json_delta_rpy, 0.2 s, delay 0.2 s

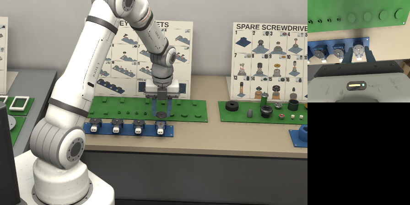R 558 101 68, 2 1 -100, 69 -73 1, 37. Base. Camera -545 -913 1024, 62 59 -52, 70 -71 2

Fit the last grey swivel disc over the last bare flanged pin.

{"arm": {"position": {"x": -0.1, "y": 0.6, "z": -0.3}, "grip": 0.29}}
